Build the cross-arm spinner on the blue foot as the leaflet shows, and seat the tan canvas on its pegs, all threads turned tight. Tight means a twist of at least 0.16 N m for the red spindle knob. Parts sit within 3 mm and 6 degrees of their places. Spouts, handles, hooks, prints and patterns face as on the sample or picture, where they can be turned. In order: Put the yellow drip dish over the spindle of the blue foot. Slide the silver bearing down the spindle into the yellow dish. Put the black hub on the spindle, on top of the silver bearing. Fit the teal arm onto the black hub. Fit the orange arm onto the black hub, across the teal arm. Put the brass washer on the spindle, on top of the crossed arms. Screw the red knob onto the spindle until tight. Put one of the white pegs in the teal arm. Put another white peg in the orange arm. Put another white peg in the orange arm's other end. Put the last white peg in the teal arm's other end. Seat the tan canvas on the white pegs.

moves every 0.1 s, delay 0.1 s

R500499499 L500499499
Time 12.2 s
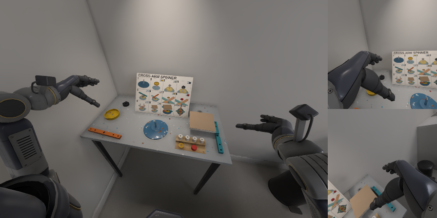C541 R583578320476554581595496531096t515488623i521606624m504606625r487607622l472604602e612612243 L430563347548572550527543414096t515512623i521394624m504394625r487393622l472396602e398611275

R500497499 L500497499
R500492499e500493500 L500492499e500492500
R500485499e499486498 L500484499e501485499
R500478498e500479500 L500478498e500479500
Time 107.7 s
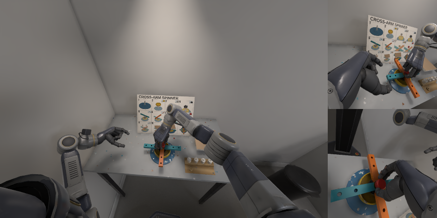C541 R499656342500600499433500426026t515526624i523565625m507570624r490540564l479539558e552592301 L447631336581559495493500400041t515492625i515415626m506457574r490459566l479461560e434637252

Rt500506499i500495499r500500497l501501497
Rt500507499i499493499m499497500r500500497
Rt500509498i499493498m499496499r500500497l500500498
Rt501511498i499492498r500501497l500500498
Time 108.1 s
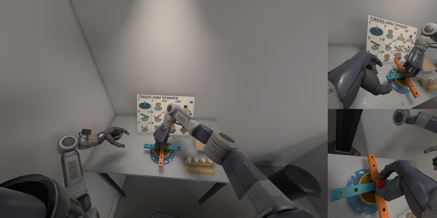C541 R499656343500600499433500426025t515527624i524565625m506569625r490540560l479540555e551592301 L447631336581559495493500400041t515492625i515415626m506457574r490459566l479461560e434637252

R501500499501506500500t501513496i499492497m500495498l500500498
R501500499501514500500t501514496i499491497r500501498l500501498e522507498
R501500499500527500500t501514496m500495498r500501498l500501498
R501500499500540500500
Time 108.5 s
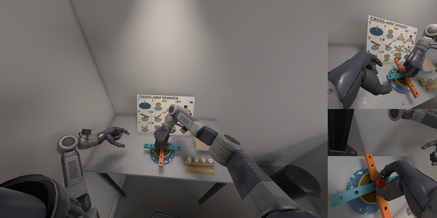C541 R499656343501600500418500443024t515528624i525564625m506569624r490541557l478541552e561596299 L447631336581559495493500400041t515492625i515415626m506457574r490459566l479461560e434637252

R501500499500548500500r500501499l500501499e549526477
R502500500501550500500
R502500500501548500500
R502500500501545501500m500494498r499501499
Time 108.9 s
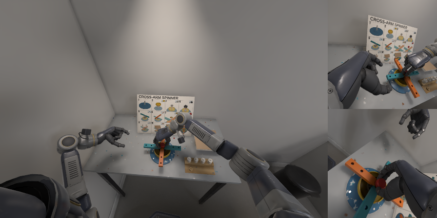C541 R499655342501600500401501511024t515528624i525565625m506570624r490542557l478542551e579606289 L447631336581559495493500400041t515492625i515415626m506457574r490459566l479461560e434637252

R502500501500544500500e516511483
R503500501500543500500
R503500501501543500500
R503500500501545499500
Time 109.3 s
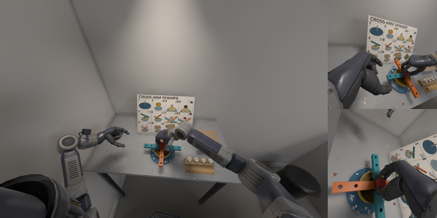C541 R498656342499600499428500569024t516528624i525565625m506569624r490543556l478542551e583612282 L447631336581559495493500400041t515492625i515415626m506457574r490459566l479461560e434637252

R504499500500548499500
R504499501500549499500e471512501
R504500501500550498500t501512497i497489497e466505507
R505499500500550498500e461500511
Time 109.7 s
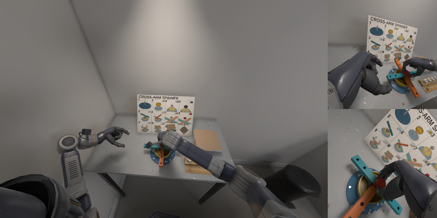C541 R498656342499600499492501600024t517528624i525565625m506569624r490543556l478542551e571618281 L447631336581559495493500400041t515492625i515415626m506457574r490459566l479461560e435637252

R505499500500550498500e457497513
R505500499500551498500e454493514
R505499498500551498500e453488512
R505499498500550498500t498514496i498490497m500496499e452485510
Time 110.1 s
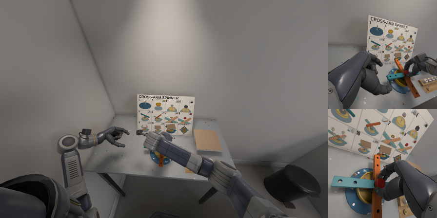C541 R498656343499600500562501578024t518527624i524564625m506568624r490543556l478542551e552615286 L447631336581559495493500400041t515492625i515415626m506457574r490459566l479461560e435637252

R505499497499548499500e455483508
R504499496499539499500e463483506
R504499496499527498500t498512497i498494498m500498499
R504499496499511499500t500504499i499498499m500499499
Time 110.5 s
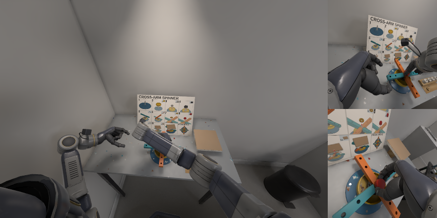C541 R499656343499600501595500532024t517526624i524564625m506567624r490543556l478542551e537609289 L448631336581559495493500400041t515492625i515415626m506457574r490459566l479461560e435637251

R504499496499495499500t500499500i500501500m500501500
R504499496499475499500t500498500i500502500m500502500
R503500496500458499500t500498500i500503500m500504500
R502500497500451499500t499499500m500501500e546517493
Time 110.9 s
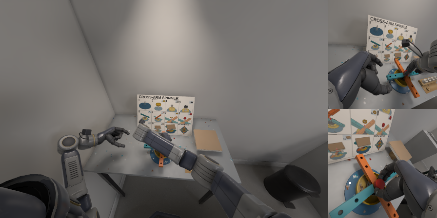C541 R499656343499600501580500561030t518523624i524566625m506570624r490543556l478542551e546614287 L447631336581559495493500400041t515492625i515415626m506457574r490459566l479461560e435637252

R502500498499449499500m500499500
R501500498499449499500
R500500498500450500500e545506487
R500500498500450501500
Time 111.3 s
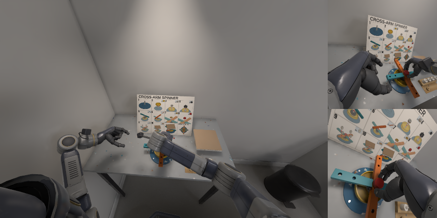C541 R499656343500600500515500599031t518522625i524569625m506569624r490543556l478542551e565618283 L447631336581559495493500400041t515492625i515415626m506457574r490459566l479461560e434637252

R501500498500450500500e540497490
R501500498500450500500
R500499499500450501500
R500499499500453501500
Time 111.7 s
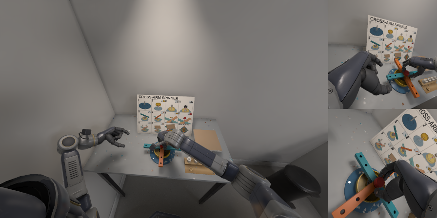C541 R499656343500600500442500582032t518522625i524570625m506569624r490543556l478542551e580615281 L447631336581559495493500400041t515492625i515415626m506457574r490459566l479461560e434637252

R501499498500457500500i500497500
R501500498499457500500
R501500498499457500500i500496499
R501500498499455500500i500495499
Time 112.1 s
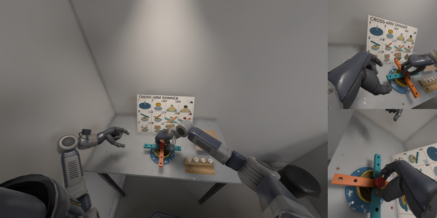C541 R499656343501600500407500537033t518522625i524570626m506569624r490543556l478542551e583609284 L447631336581559495493500400041t515492625i515415626m506457574r490459566l479461560e434637252

R501500498499452500500i500495499
R501499498499450500500
R501499498499449500500i499495499m500498500
R501499498499453500500t497505500i499499500m500502501r500497510l501497508
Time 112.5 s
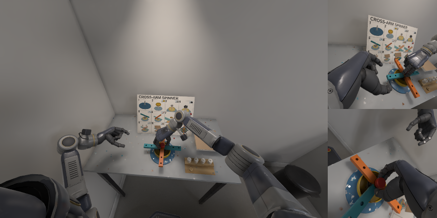C541 R499656343500600501410501457032t518522625i525568625m506570624r490543556l478542551e567599297 L447631336581559495493500400041t515492625i515415626m506457574r490459566l479461560e434637252

R501499498499464500500i499500500
R501498498499477500500t498505500
R501498498500489500500t500505500
Rt500505500
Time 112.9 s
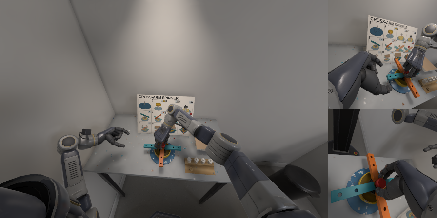C541 R499656343500600500432500426028t515527625i524568625m506571625r490540566l479539559e553592301 L447631336581559495493500400041t515492625i515415626m506457574r490459566l479461560e435637251

R500499498t500505499i500498500m500498500
Rt501510497i499495499m500495499r500501498l500501498
R500499498500503500500t501509497m500496499r500500497l501500497
R500499498500510500500t501510497l501501497e515503499
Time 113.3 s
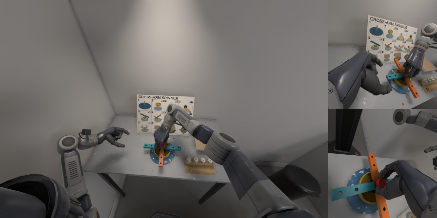C541 R499656343500600500431500427024t515529624i523566625m506570625r490540564l479539557e553592301 L447631336581559495493500400041t515492625i515415626m506457574r490459566l479461560e434637251

R500499498500521500500t501511497i500496499m500496499r500500497l501501497
R500499498500535500500t501512497i500495499m500495499r500500497
R501499499501545500500t500512497l500500498e550524479
R501499499501549500500r500501497l500500498
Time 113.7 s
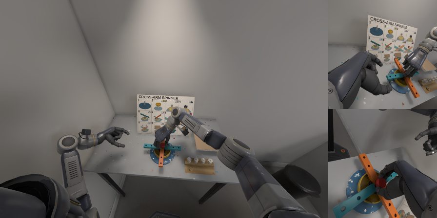C541 R499656342501600500405501468023t516530624i524566625m506570625r490540561l479540554e570600295 L447631336581559495493500400041t515492625i515415626m506457574r490459566l479461560e434637252

R501499499500549501500
R500500500500547501500t501514496i498493498m500493498r500501497l500501498e525522475
R501499500500545500500t501515495m500492497e514520478
R501499500500544500500i498492498r500501498
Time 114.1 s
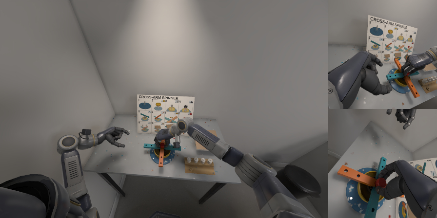C541 R499656342500600499407500538023t516531624i524567625m507570625r490541557l478541552e582610285 L447631336581559495493500400041t515492625i515415626m506457574r490459566l479461560e434637252

R501499501500544500500i499492498l500501499
R502499501500545499500t500515495r500501499
R502499501500547499500
R503499501500548499500t499513496i499493498m499493498r500501499
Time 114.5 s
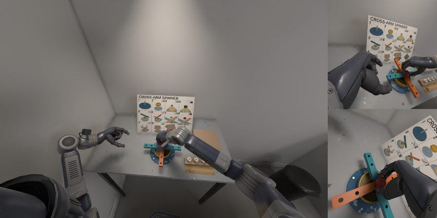C541 R498656342499600499452500588023t516530624i524567625m507570625r490542556l478542551e578617279 L447631336581559495493500400041t515492625i515415626m506457574r490459566l479461560e434637252

R504499501501549499500t499515495i498492498
R504499501501550499500e463501511
R505499501500551499500e460494516
R505499501499551499500e456491516
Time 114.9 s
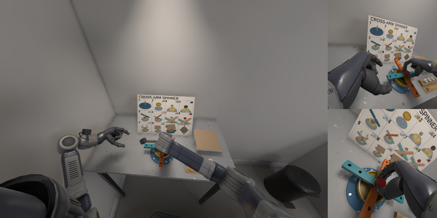C541 R498656343498600500524500597023t517530624i524566625m506569625r490543556l478542551e563619282 L447631336581559495493500400041t515492625i515415626m506457574r490459566l479461560e435637252

R505498500499550498500e453488515
R506498499499550498500e453485513
R506498498499550499500e453482510
R505498497499543499500e461481507
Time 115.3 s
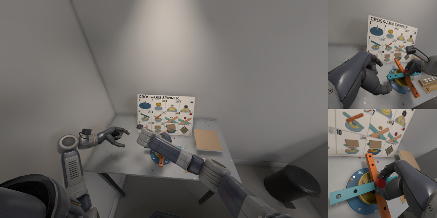C541 R499656343499600501584501555023t517528624i524565625m506568624r490543556l478542551e544613287 L448631336581559495493500400041t515492625i515415626m506457574r490459566l479461560e435637251

R505498496499531499500t497516496i499496499m500497499
R505498496499515499500t499507498i500498499m500498499
R505498496499500499500t501500500i500501500m500501500
R504499496499481499500t500499500i500502500m500502500
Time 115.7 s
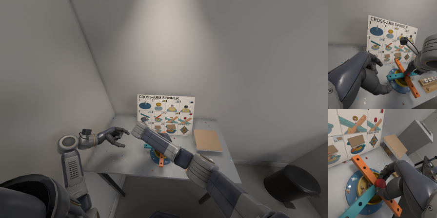C541 R499656343500600501595500532026t518526625i524565625m506567624r490543556l478542551e537610288 L448631336581559495493500400041t515492625i515415626m506457574r490459566l479461560e435637251

R503499497499462500500t499499499i500503500m500504500
R503500498499452500500t498499499i500504500e544517493
R502500498499449499500m500501500
R501500498500448499500m500499500
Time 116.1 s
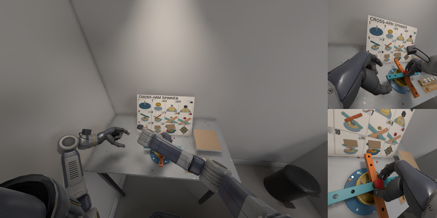C541 R499656343500600500556500583033t518522624i524569625m506571624r490543556l478542551e553617285 L447631336581559495493500400041t515492625i515415626m506457574r490459566l479461560e435637252

R500500498500449500500t499501500e546509487
R500500498500449500500
R500501498500449500500t499499500r500499502l500499501e540499490
R500500498499449500500i500501500m500501501r500499504l501498503
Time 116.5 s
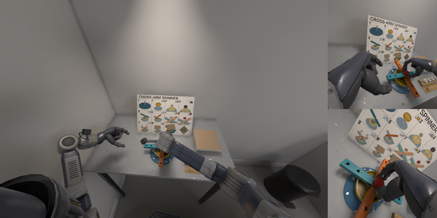C541 R499656343500600500492500600032t517523624i524570625m506570624r490543556l478542551e568620281 L447631336581559495493500400041t515492625i515415626m506457574r490459566l479461560e434637252

R501499498499449500500t499499500r500499503l501498503
R501500499500451501500
R501500499500454501500r500500502l500500502
R501499499500456501500
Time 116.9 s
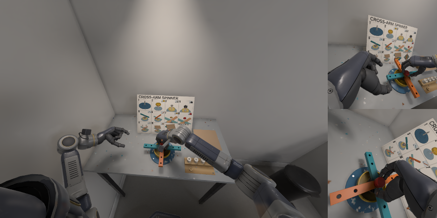C541 R499656343501600500421501562034t516522624i524571625m506571625r490541560l478540554e582613282 L447631336581559495493500400041t515492625i515415626m506457574r490459566l479461560e434637252

R500499499499456501500r500500502
R500499499499455500500r500499501l500500501
R500499499500453500500
R500499499500451501500
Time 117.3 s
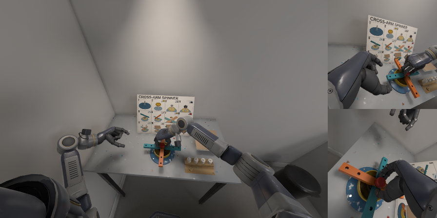C541 R499656343501600500400501498035t516522624i524571625m506571625r490541562l478540556e577605290 L447631336580559495493500400041t515492625i515415626m506457574r490459566l479461560e434637252

R500499499500450501500
R500499498500452501500t499505500i500496500r500500504l501499504
R500499499500462501500
R501499499500474500500
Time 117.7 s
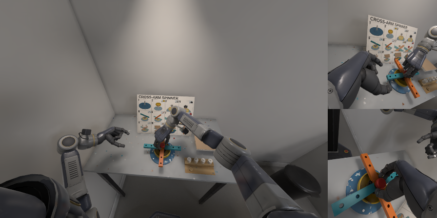C541 R499656343500600499424499435030t515525624i524568625m506571625r490540565l479539559e557595300 L447631336581559495493500400041t515492625i515415626m506457574r490459566l479461560e434637251

R502499498501487500500t500499500i500496500
R502499498501496500500
Ri500496500
Rt500504499i499500500m500498500
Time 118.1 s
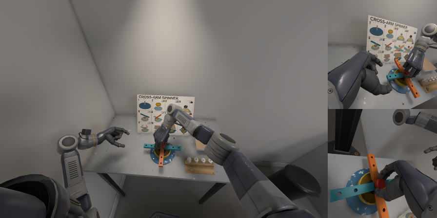C541 R499656342500600500433499426030t515524624i524566625m506571625r490541566l479539560e552593301 L447631336581559495493500400041t515492625i515415626m506457574r490459566l479461560e434637252

R501500499500502499500t500509498i499498499m500496499r500500498l500501498
R501500500500509499500r500500497l501500497e511501500
R501500499500518500500t500507499i500496499l501500497
R501500498501531500500t500507499r500500497l501500497
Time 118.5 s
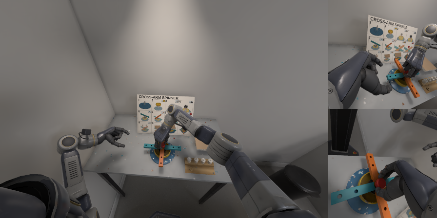C541 R499656343501600499423500436026t515527624i524566625m506569625r490541563l479539557e558594300 L447631336581559495493500400041t515492625i515415626m506457574r490459566l479461560e434637252

R501500499501542500500t501508499i499494499m500496499r500500497
R501500499500546501500t502510498l500500498e544523477
R501500499500546501500t502511497i498492498m500494498r500500497l500500498
R501500500500546500500t502512497m500493498l500500498
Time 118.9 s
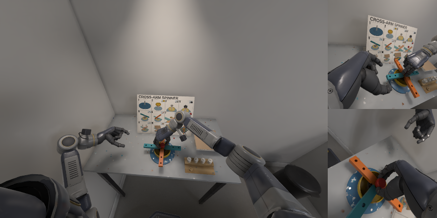C541 R499656343500600500400500497025t515529624i524566625m506569625r490540560l479539554e577604291 L447631336581559495493500400041t515492625i515415626m506457574r490459566l479461560e434637252

R501500500500545500500t502513496i498490497m499492497r500501497l500501498
R502500500500544500500l500501498
R502500500500543500500t502513496r499501498
R502500501501544499500m500493498r499501499l500501499
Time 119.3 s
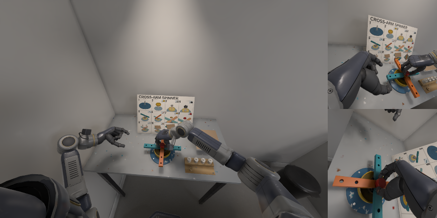C541 R498656342499600499420500560024t515529624i524566625m506569625r490541557l479540552e584611283 L447631336581559495493500400041t515492625i515415626m506457574r490459566l479461560e434637252

R503499501501545499500
R503499501500546499500e479514496
R504500501500547499500
R504499500500547499500e467506507
